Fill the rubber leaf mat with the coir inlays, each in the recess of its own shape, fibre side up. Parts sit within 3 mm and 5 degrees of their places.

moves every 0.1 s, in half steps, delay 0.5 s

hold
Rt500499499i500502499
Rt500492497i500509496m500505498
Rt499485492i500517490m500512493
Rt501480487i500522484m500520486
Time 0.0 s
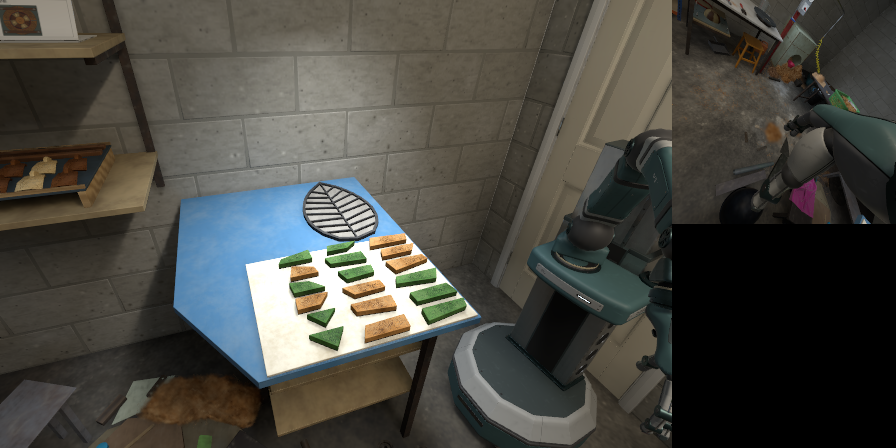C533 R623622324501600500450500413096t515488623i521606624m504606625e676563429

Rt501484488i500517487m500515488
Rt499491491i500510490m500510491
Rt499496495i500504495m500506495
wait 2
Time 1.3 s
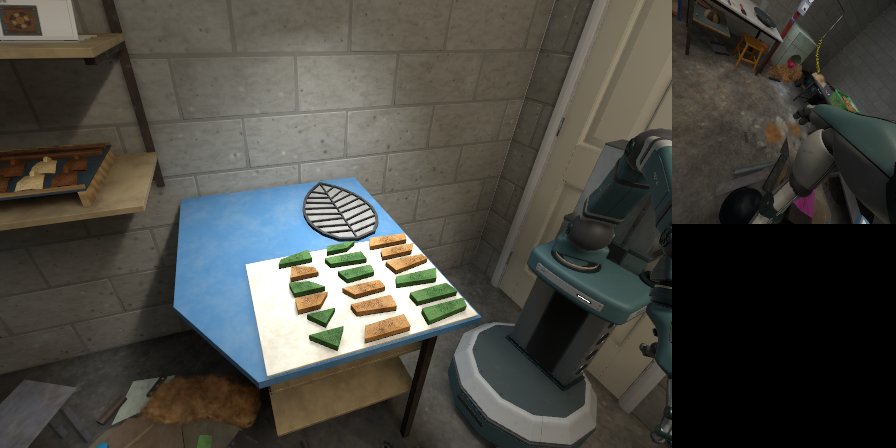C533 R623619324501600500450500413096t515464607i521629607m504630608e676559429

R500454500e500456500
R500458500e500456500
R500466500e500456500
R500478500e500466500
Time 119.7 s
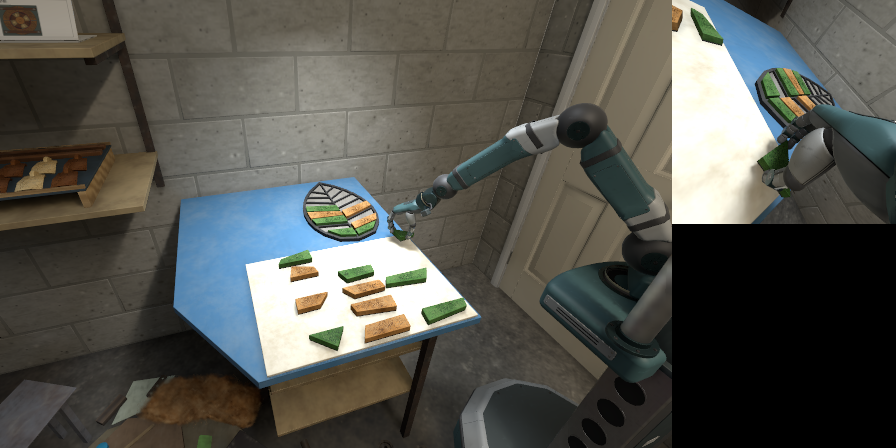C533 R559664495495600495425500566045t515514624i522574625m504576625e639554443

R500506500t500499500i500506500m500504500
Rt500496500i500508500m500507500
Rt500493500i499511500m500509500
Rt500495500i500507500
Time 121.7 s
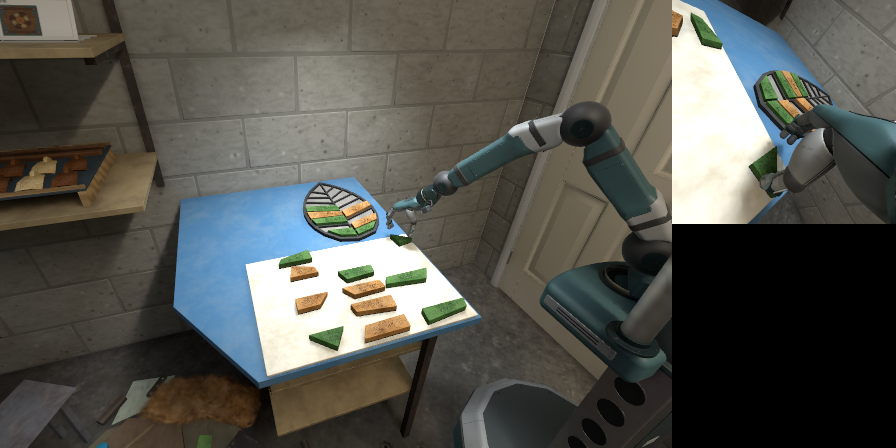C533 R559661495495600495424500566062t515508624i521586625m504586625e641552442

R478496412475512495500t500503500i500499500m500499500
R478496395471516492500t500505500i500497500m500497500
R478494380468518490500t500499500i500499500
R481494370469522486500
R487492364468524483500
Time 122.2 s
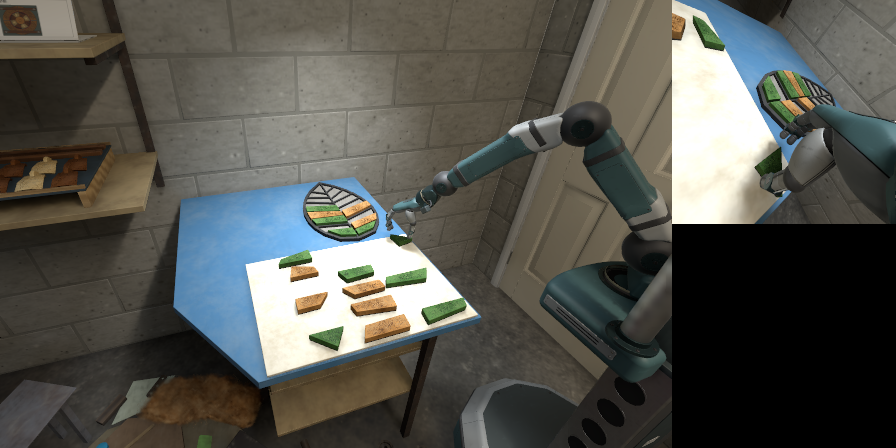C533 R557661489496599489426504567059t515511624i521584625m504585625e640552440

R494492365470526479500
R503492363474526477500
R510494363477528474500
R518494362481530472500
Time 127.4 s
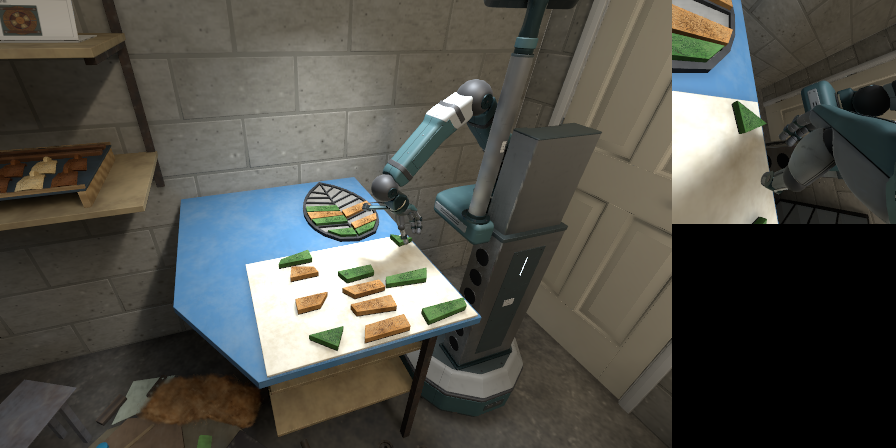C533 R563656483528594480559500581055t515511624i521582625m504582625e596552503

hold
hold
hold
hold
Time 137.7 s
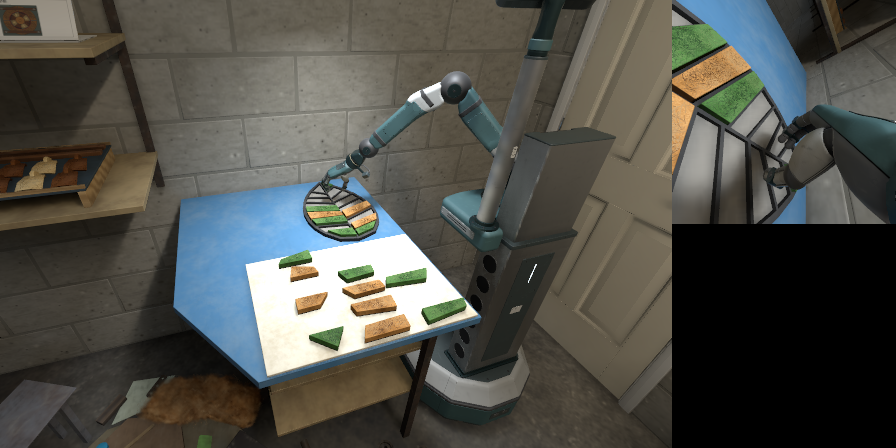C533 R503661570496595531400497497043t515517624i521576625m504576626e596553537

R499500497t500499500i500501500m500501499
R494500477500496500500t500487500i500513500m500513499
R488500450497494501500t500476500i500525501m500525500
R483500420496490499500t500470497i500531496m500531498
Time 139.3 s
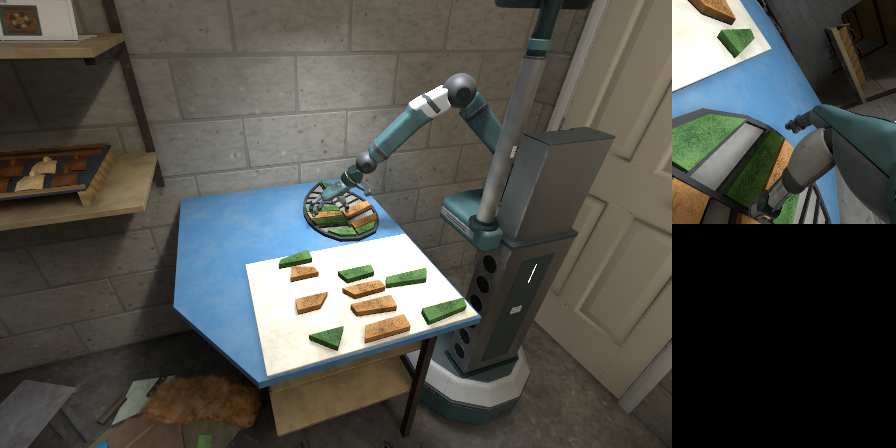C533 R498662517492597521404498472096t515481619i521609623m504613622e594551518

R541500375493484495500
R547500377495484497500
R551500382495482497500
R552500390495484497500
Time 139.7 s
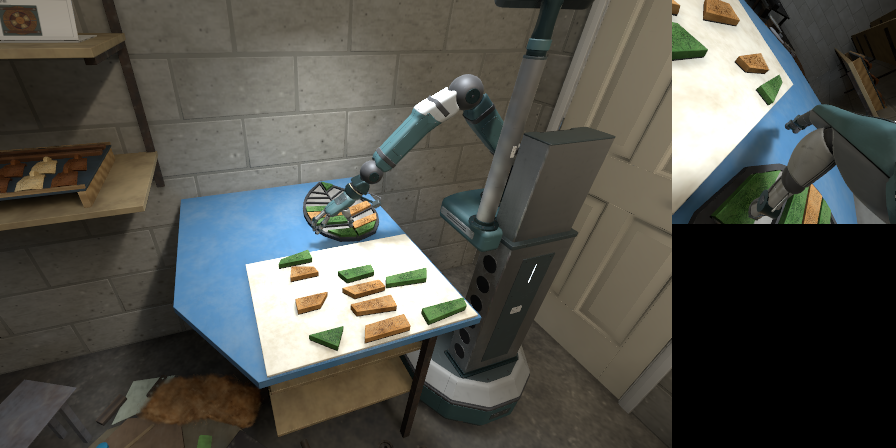C533 R503662491491598517408498460096t515481619i521609623m504613622e596550508

R551500402496486495500
R544500423498488496500
R533500445498492499500
R519502469498496499500
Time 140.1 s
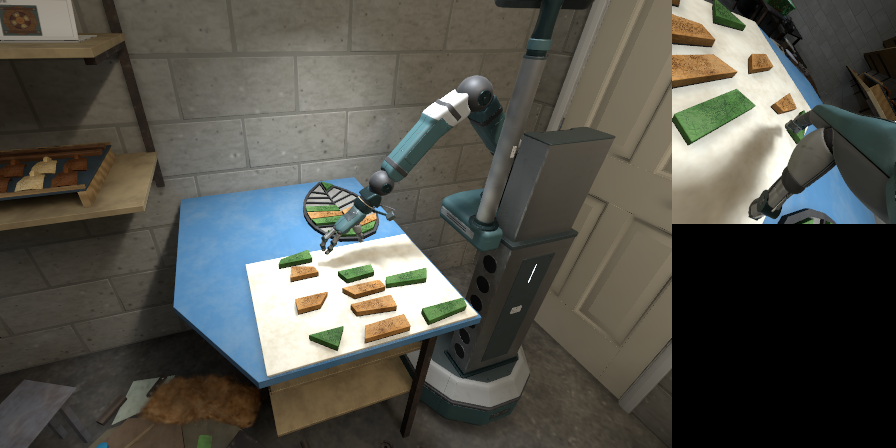C533 R512662466492599512414499449096t515481619i521609623m504613622e599549499

hold
R502500497
hold
hold
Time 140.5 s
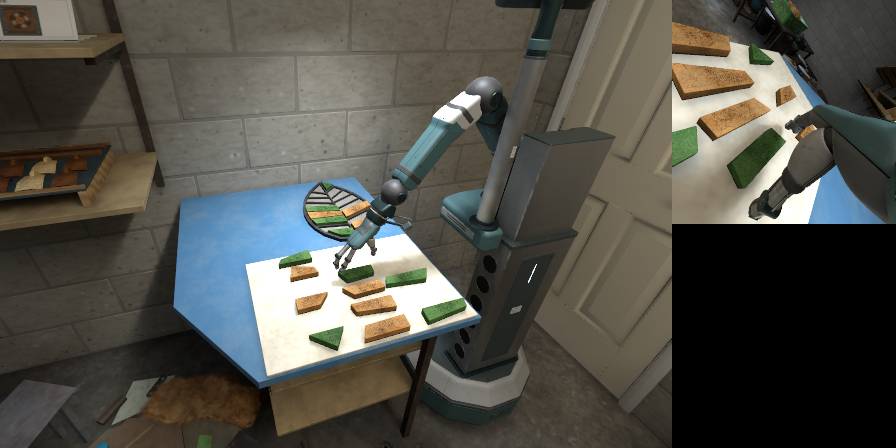C533 R521663450493599510419500442096t515481619i521609623m504613622e603549493

hold
R500508500
R500516500
R499526497
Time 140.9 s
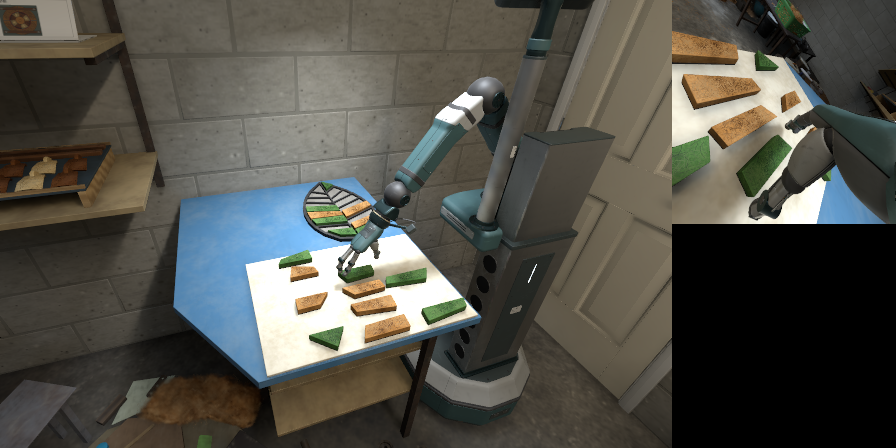C533 R522663449494599509419500441096t515481619i521609623m504613622e603549493

R499528497
R500526500
R502518501
R502508501
hold
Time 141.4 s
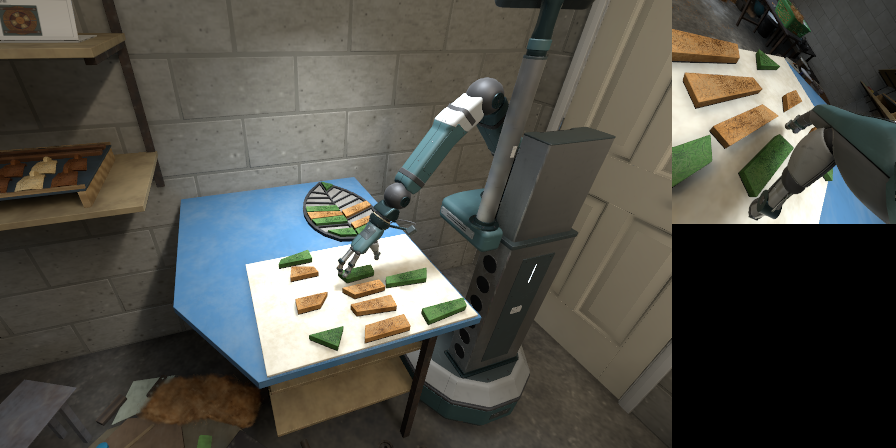C533 R522665448494599509419500441096t515481619i521609623m504613622e601550492

R500500500
Rt500511505i500492503m500488504
Rt500512505
Rt500512504m500489503
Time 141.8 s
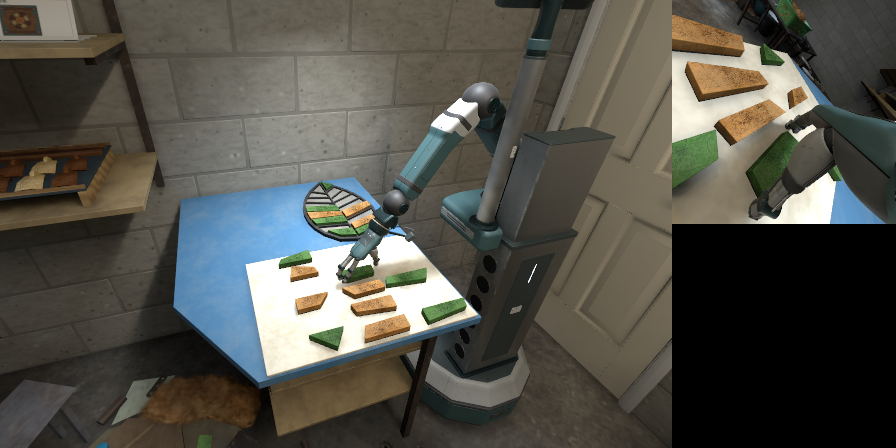C533 R522670448494599509419500441096t515481619i521609623m504613622e599552491

Rt500499500i500501500m500494501
Rt500501500i500499500m500499500
Rt500505501i500496501m500498500
Rt500512503i500495501m500498500
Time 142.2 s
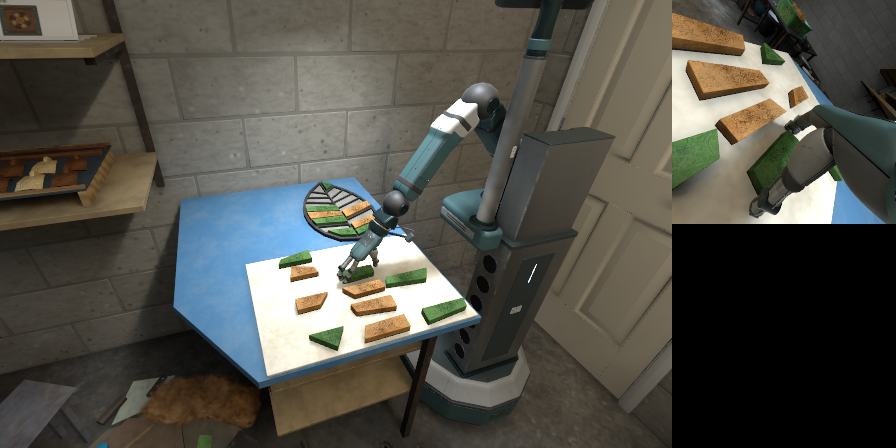C533 R522670448494599509419500441096t515486622i521605625m504607624e599552491

Rm500497500
Rt500515504i500493501m500493500
Ri499497500m501491500
hold
Rt500513503i499502499
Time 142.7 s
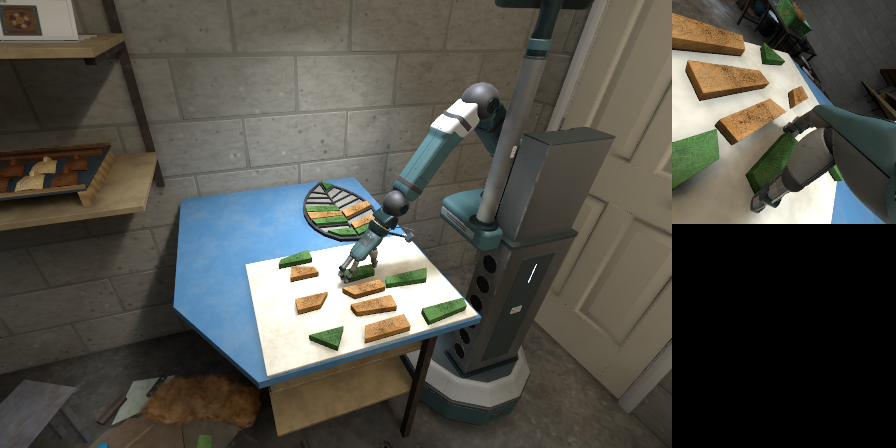C533 R522670448493599509419500441096t515487623i521601626m504602625e599552491

hold
R500490500
R500470500
R494454501496508495500
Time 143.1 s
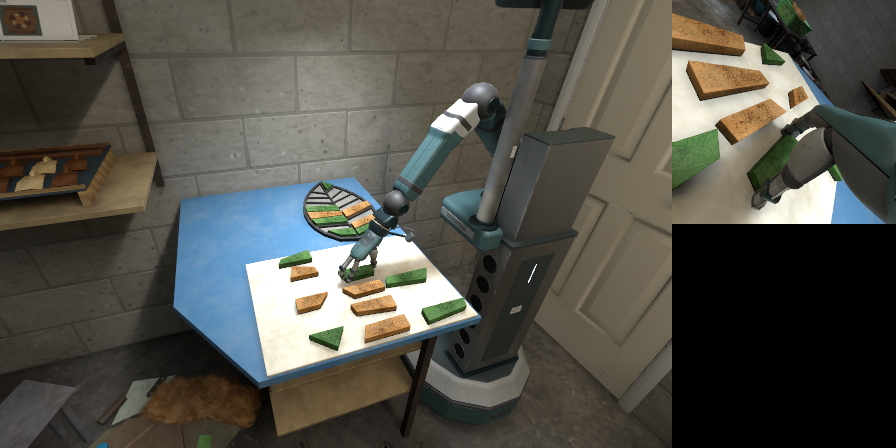C533 R522670448494599509419500441094t515489624i522594627m503601625e599552491

R488448504490526483500
R482452509485542473500
R475460515482556466500
R473468518483562461500
R472472519485566463500t498512503i498501499m502491501
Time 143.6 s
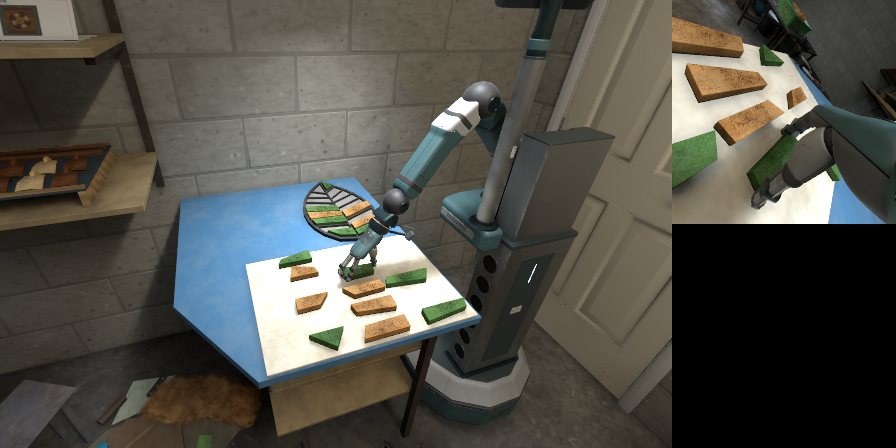C533 R522666448494599509419500442093t516490624i522595627m503602625e602550492

R475472522486568464500
R476474524490570466500
R475476526491570467500
R474480531493570468500
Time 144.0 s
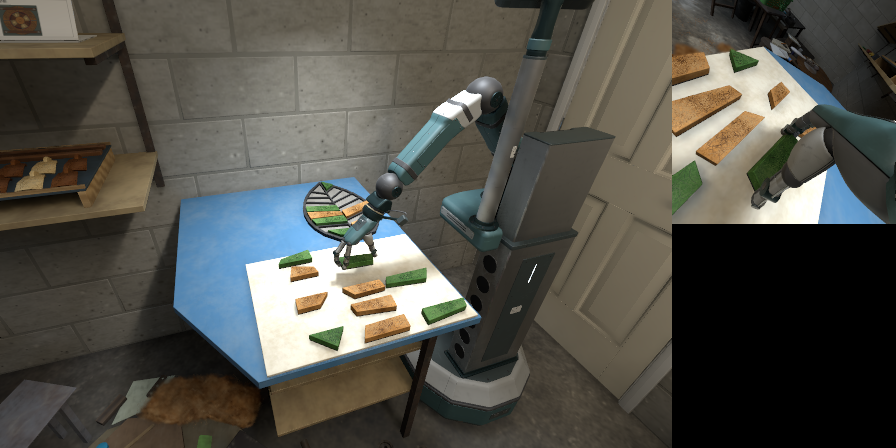C533 R518657450516599496406514470093t516490624i522595627m503602625e601550494

R477482533496570471500
R479486534499572470500
R479490537501572471500
R480496540505572472500t500513503
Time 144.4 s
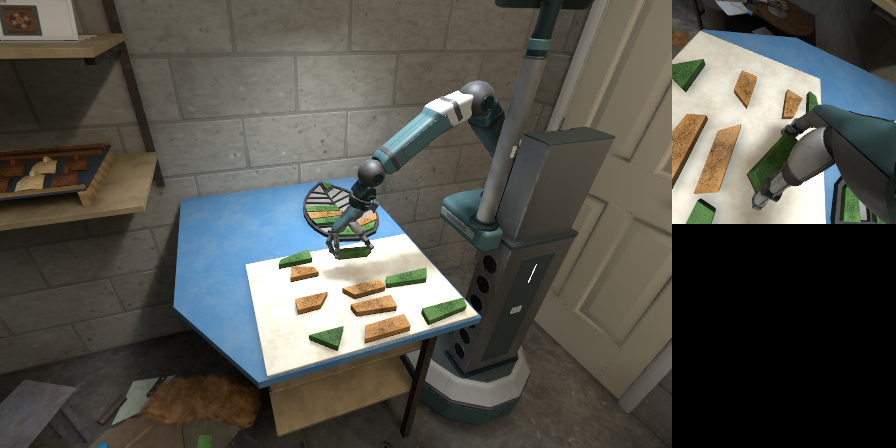C533 R514651453534591475409538515094t514490624i521595627m504602625e596554496

R481498541507572473500
R483502542511572474500
R486506544513572475500
R490510546516572477500
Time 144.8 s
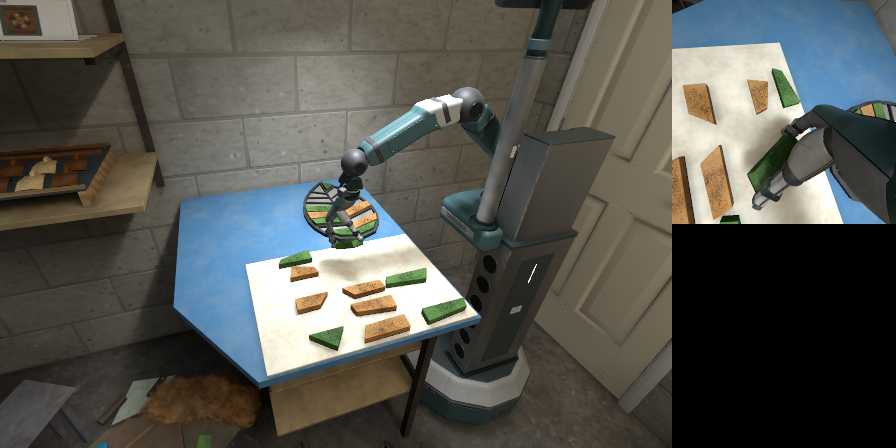C533 R509647459534582454438556555093t514490624i521595627m504602625e590559497

R492512550519572477500
R496516551522570476500
R500520553523568477500
R504522554528568478500
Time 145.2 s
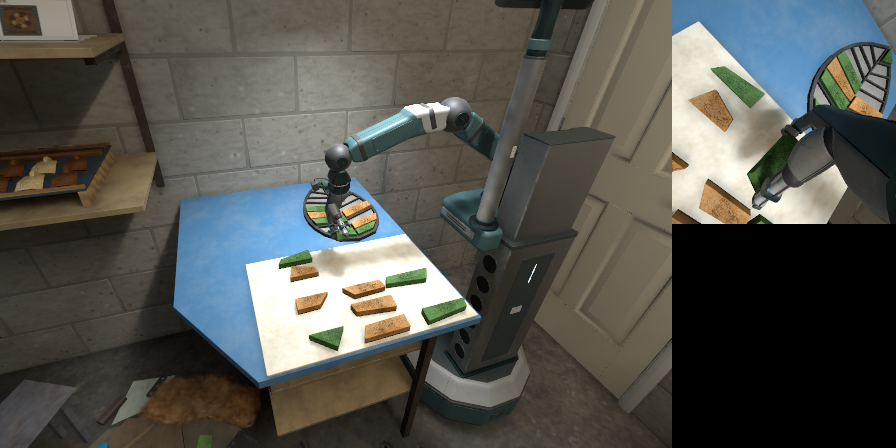C533 R505647468523580444486560579093t515490624i521595627m504602625e583567499

R507524556530568477500
R510528556533568477500
R514528554535564478500
R518528551535558481500
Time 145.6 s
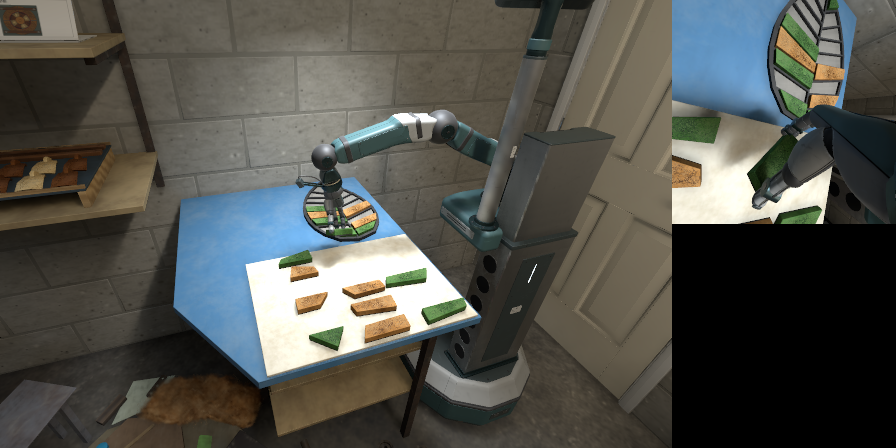C533 R503650478508585448538546580093t515490624i521595627m504602625e576577501

R518522544530548484500
R516516530522532489500
R510510517513520492500
R507506507508510496500
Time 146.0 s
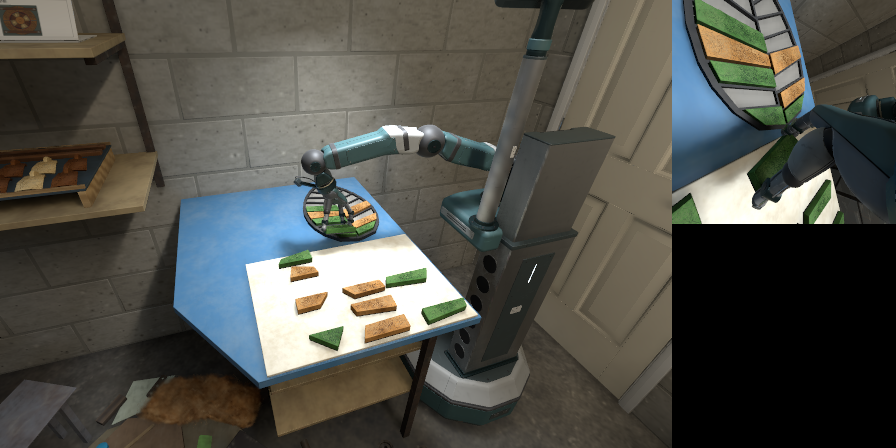C533 R504656491501594466579520558093t515490624i521595627m504602625e570591505

hold
hold
hold
B501500500
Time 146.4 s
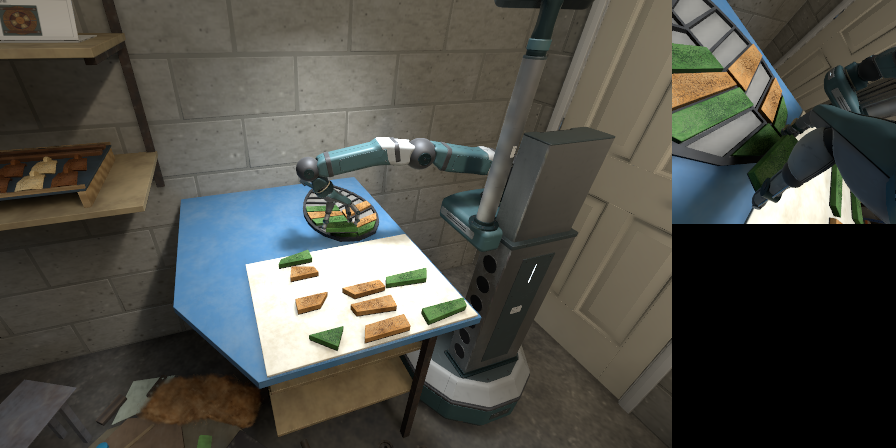C533 R507660500503599484594502534093t515490624i521595627m504602625e568598507

B506500500
B516500500
B529500500
B541500500
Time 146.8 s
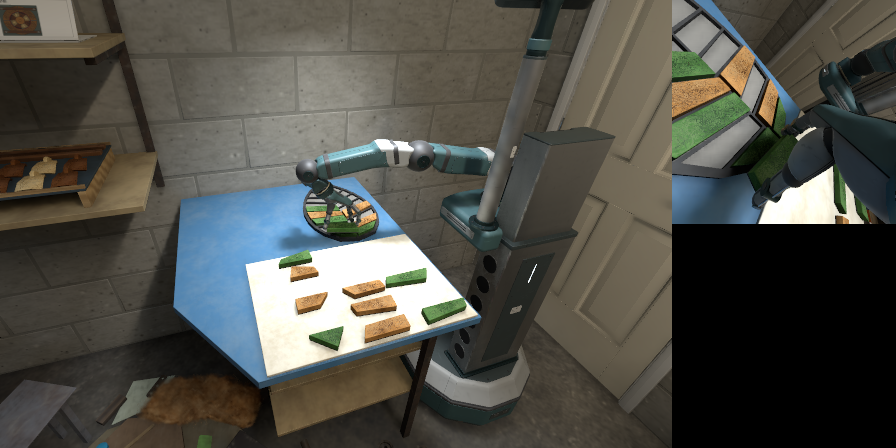C533 R508661501504599486595501531093t515490624i521595627m504602625e568599507

B551500500
B558500500
B563500500
B567500500
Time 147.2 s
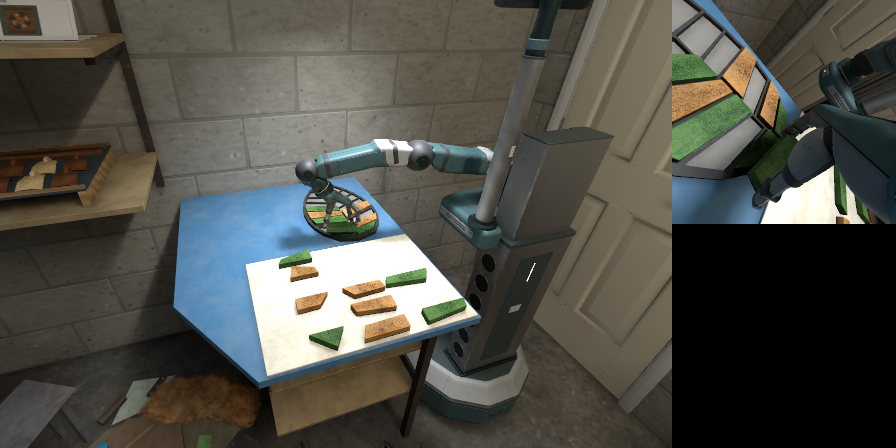C533 R506660504504599487595501531093t515490624i521595627m504602625e566599513

B568500500
B566500500
B561500500
B555500500
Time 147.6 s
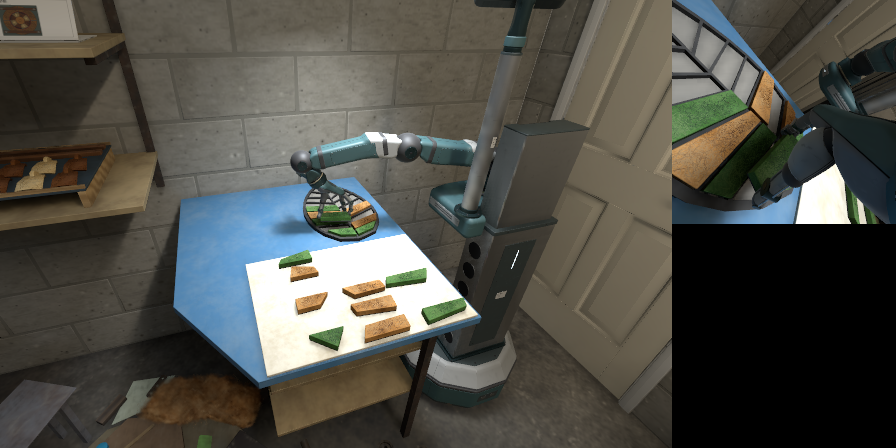C533 R499660525504599486595501531093t515490624i521595627m504602625e559599535

B547500500
B538500500
B526500500
Rt501513503m502490501 B513500500
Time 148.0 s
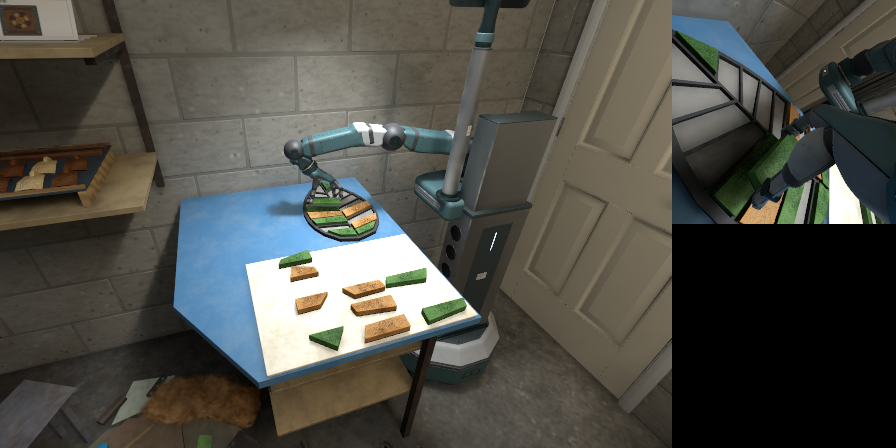C533 R490661552504599486595501531093t515490624i521595627m504602625e550599561

hold
hold
hold
hold
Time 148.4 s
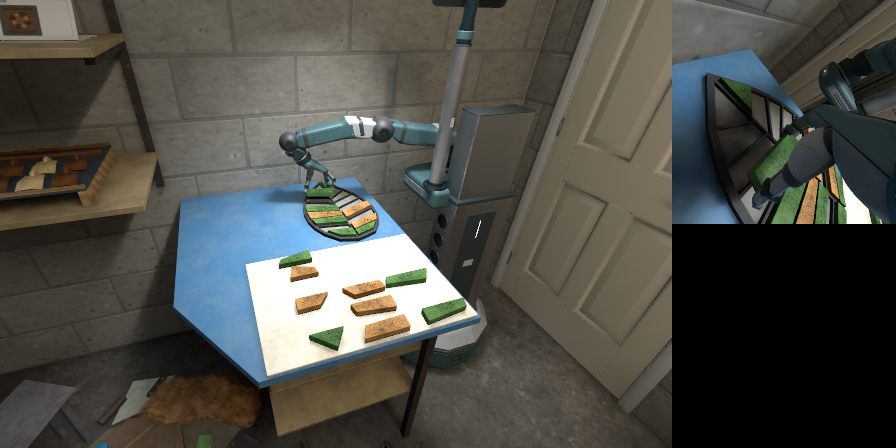C533 R485661570504599486595501531093t515490624i521595627m504602625e545599577

R502510497
R503520495501500498500
R502518497
hold
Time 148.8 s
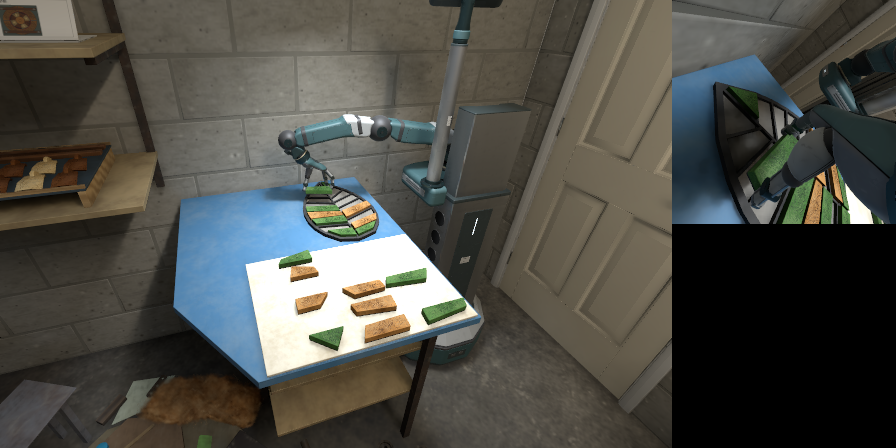C533 R484660571504599486595501531093t516490624i521595627m504602625e544599578

Rt499513503
hold
hold
R501506496
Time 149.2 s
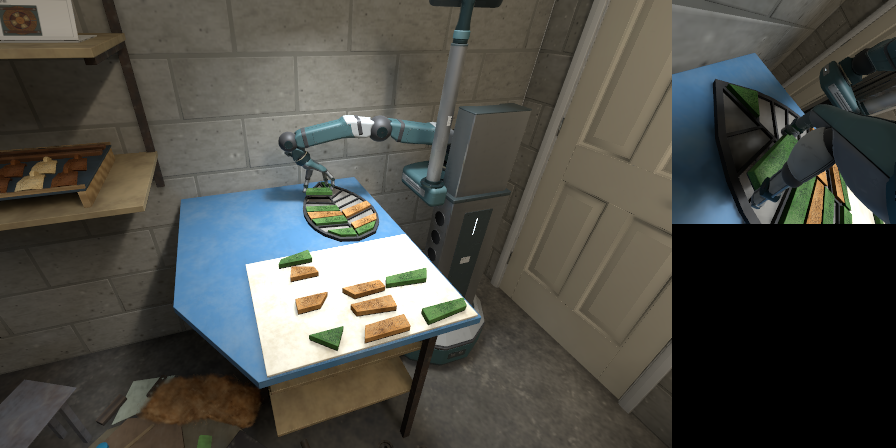C533 R485663571504599487595500531093t516490624i521595627m504602625e544600577

R502512494500498500500
R501518496
R500520500
R500518500
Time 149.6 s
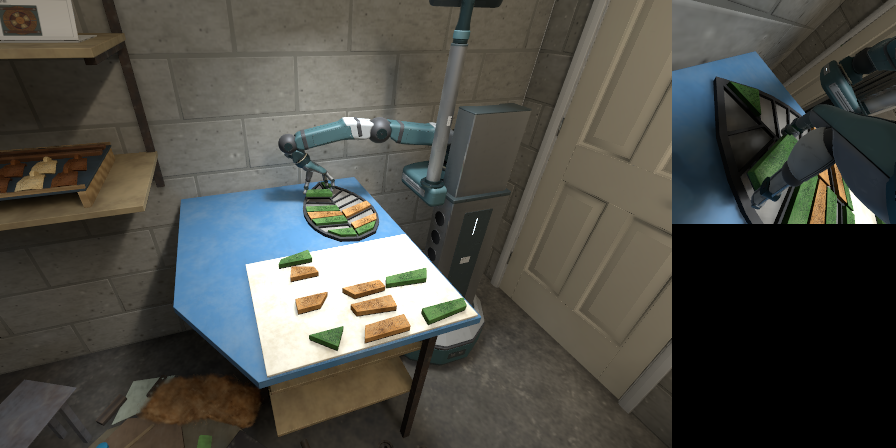C533 R484664571504599487595500531093t516490624i521595627m504602625e544600577

R500516500t498510502i499503499m502493500
Rt499503501i500501500m501498500
Rt500499500m500501500
Rt501497499i500503499m500503500
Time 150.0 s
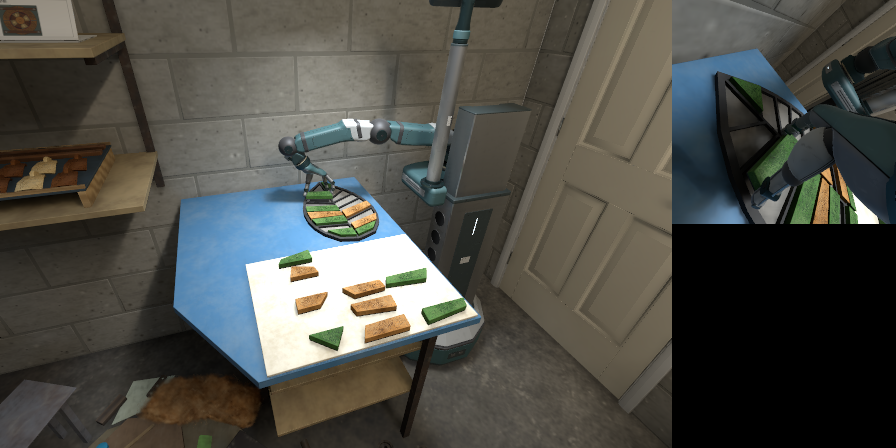C533 R485667570505599487595500532093t516490624i521595627m504602625e544602577

Rt501497499i500504499m500503500
hold
R502498501i500504499m500502500
R502484501t500499500i500505499
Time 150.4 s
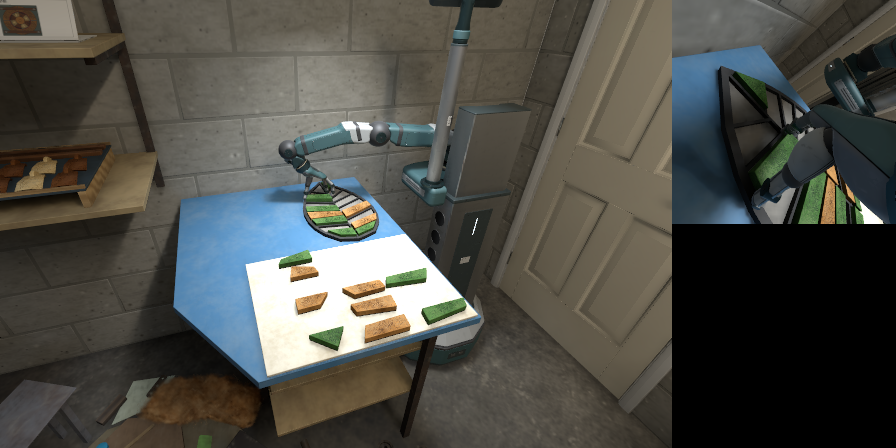C533 R484669570505599487595500532095t515489623i522596627m504603625e544604576

R500470500i499506498
R500464500
R502470501i500505498
R502482501t499501500
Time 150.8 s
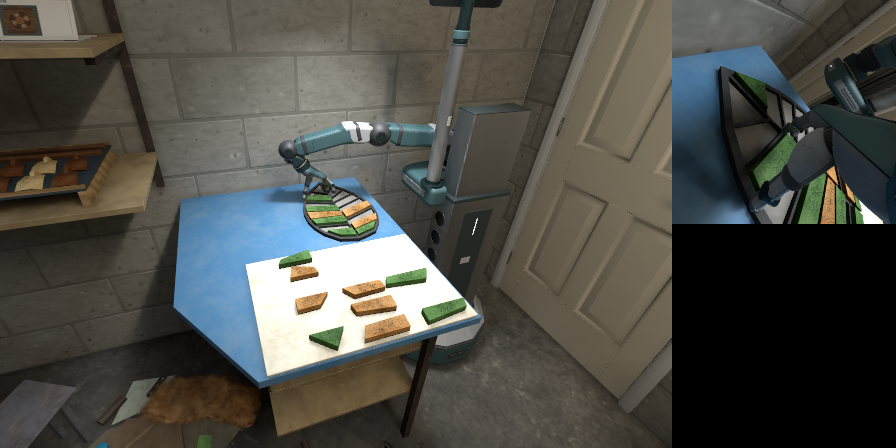C533 R485669570505599487595500532096t516486623i522600626m504606625e544603577

hold
hold
hold
B498500500
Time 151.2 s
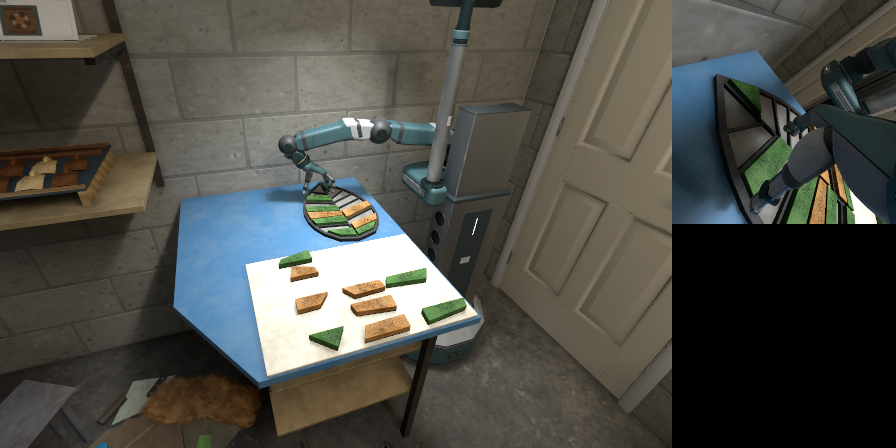C533 R485663570504599487595500532096t516486622i521604625m504607625e544600577

B493500500
B485500500
B477500500
B469500500
B461500500
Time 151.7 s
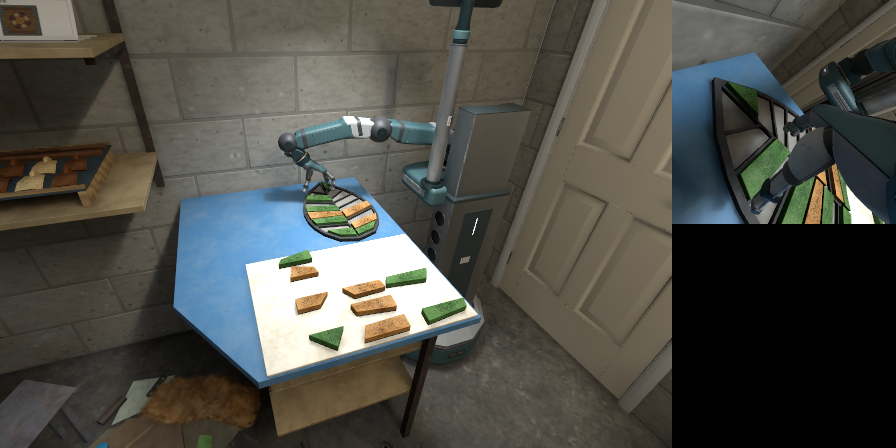C533 R485662570505599487595500532096t515487622i521603625m504607625e544600576

B454500500
B448500500
B443500500
B438500500
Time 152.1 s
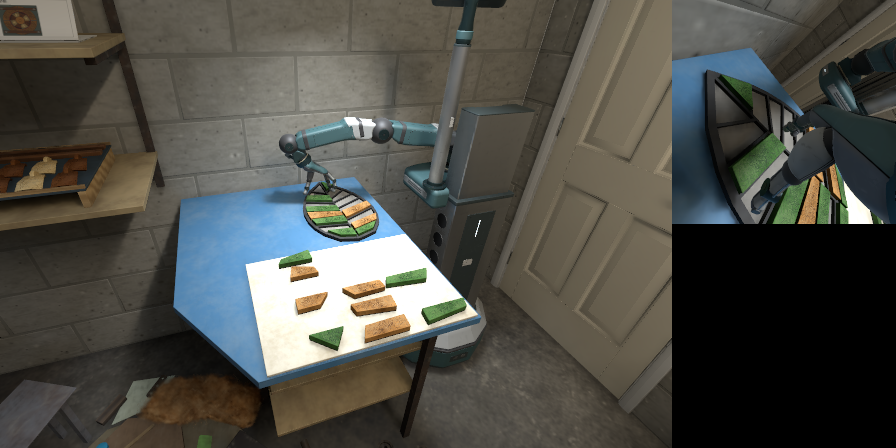C533 R486662565505599487595500532096t515487622i521603625m504607625e546600571

B434500499
B431500499
B428500500
B426500500
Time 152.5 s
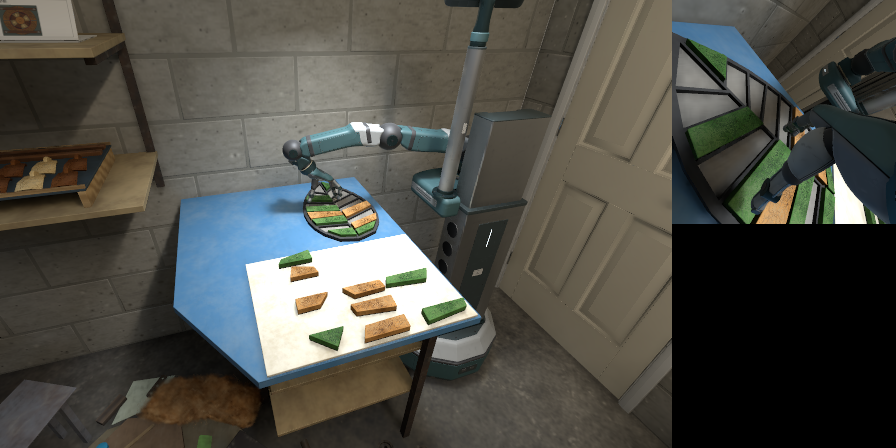C533 R493662545505599487595500532096t515487622i521603625m504607625e554600548

B426500500
B426500500
B427500500
B429500500
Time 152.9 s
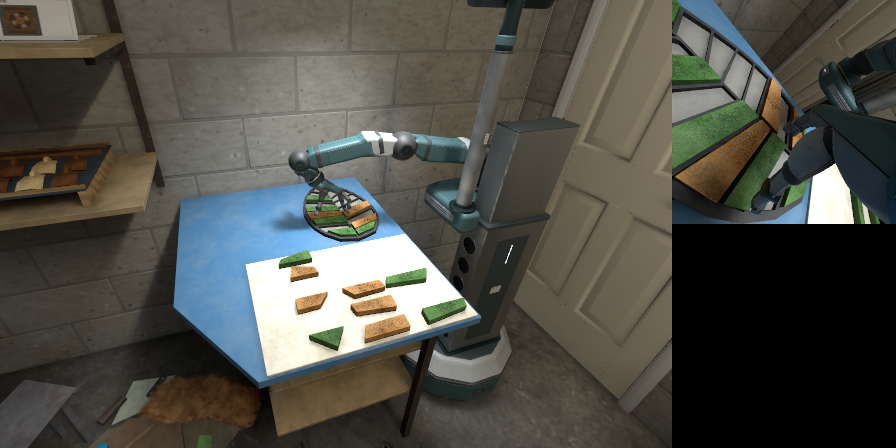C533 R501662522505599487595500532096t515487622i521603625m504607625e560600528

B433500499
B437500499
B442500500
B446500500
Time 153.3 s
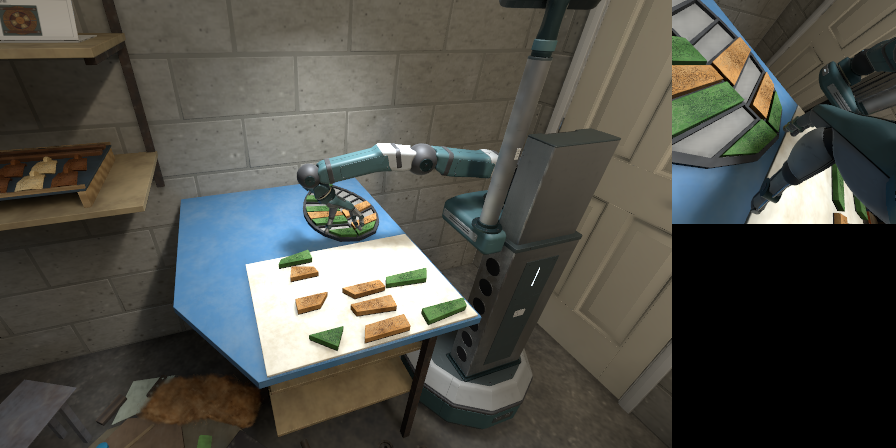C533 R512662489505599487595500532096t515487622i521603625m504607625e573600491

B453500500
B460500500
B467500500
B474500500
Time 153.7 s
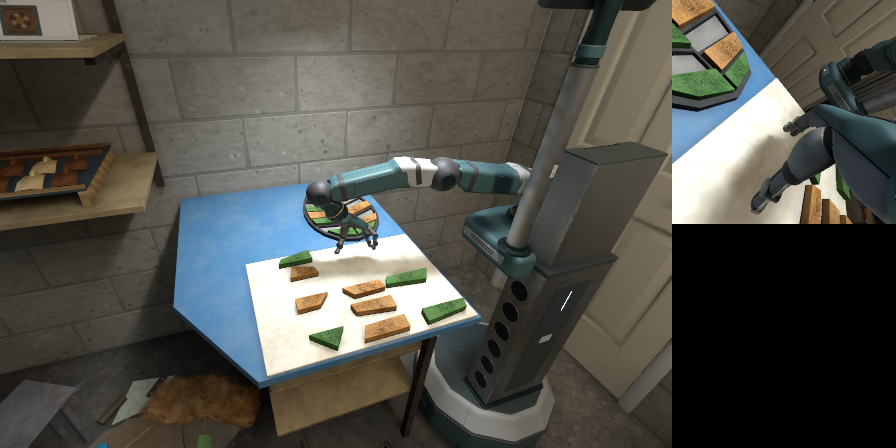C533 R520662465504599487595500531096t515487622i521603625m504607625e579600472

B482500500
B491500500
B497500503
B500500512
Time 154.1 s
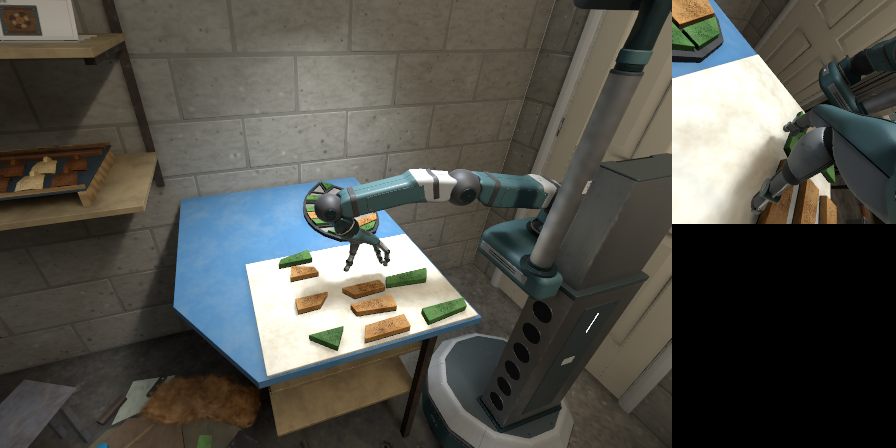C533 R527662444504599487595500531096t515487622i521603625m504607625e587600449

B500500527
R502498497 B500500541
B500500553
R501500496 B500500563
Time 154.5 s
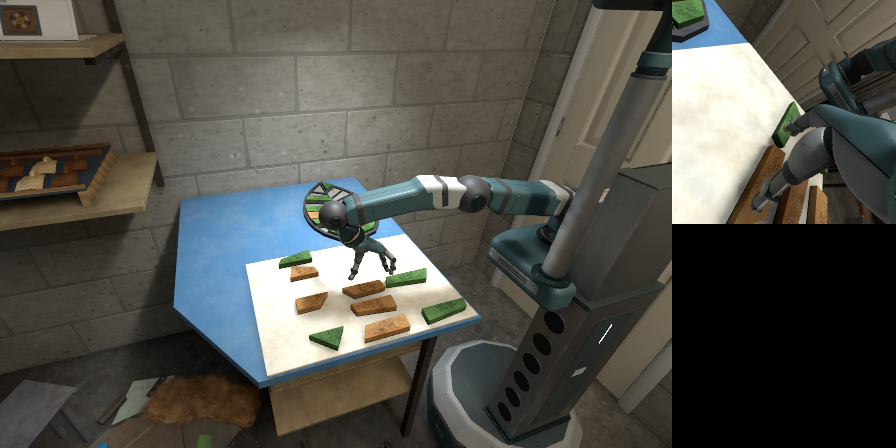C533 R529662438504599487595500531096t515487622i521603625m504607625e588600445

B500500571
B500500575
B500500577
B500500577
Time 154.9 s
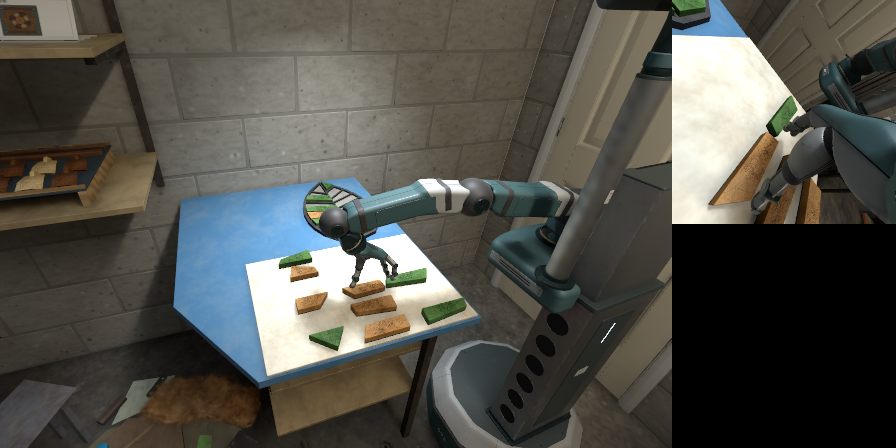C533 R530662426506599487592500540096t515487622i521603625m504607625e589599435

B500500574
B500500568
B500500560
B500500549
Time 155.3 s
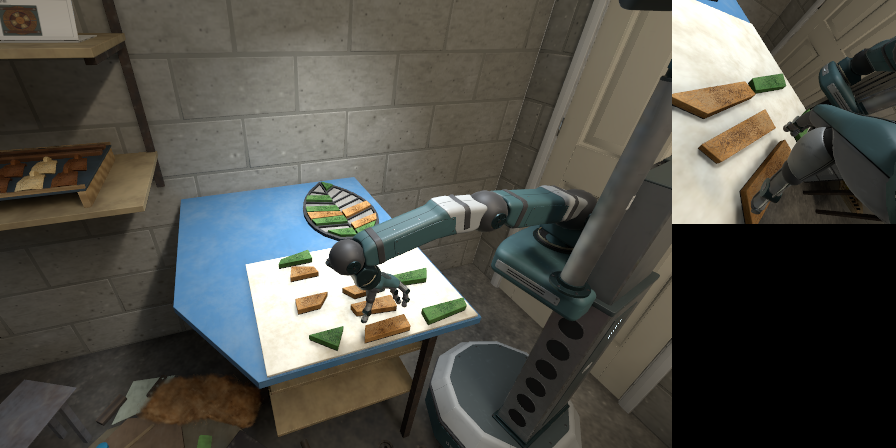C533 R536662395508599489582500558096t515487622i521603625m504607625e592600416

B500500536
B500500522
R498498503
R497498505
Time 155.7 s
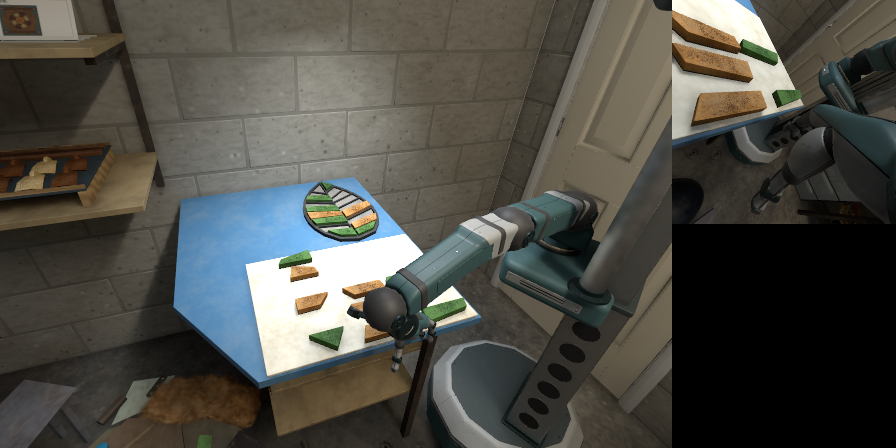C533 R549662367510599491568500573096t515487622i521603625m504607625e599600400

hold
hold
hold
R487500518500504500500t500497499i500508496m500505497
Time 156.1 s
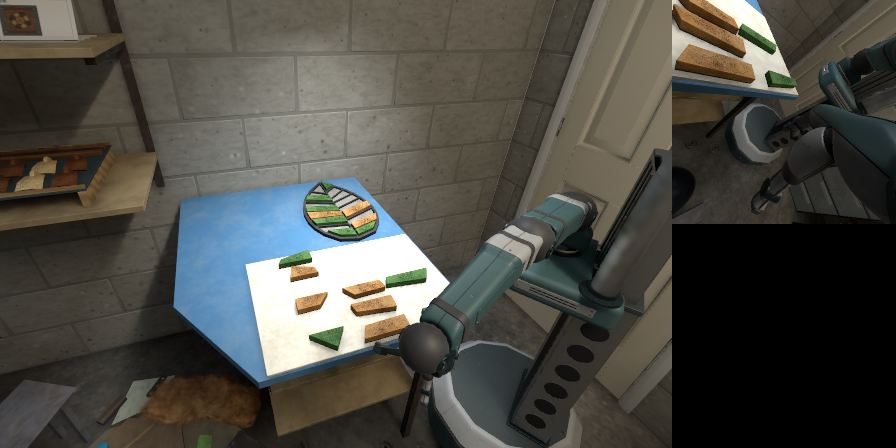C533 R557662355511599492561500580096t515487622i521603625m504607625e602600394

R473502539500510500500t500488494i500517490m500514491
R457502562500516500500t501485492m500514491
R448504578500518500500t500489493i500512491
R444502590500522500500t501494496i500505496
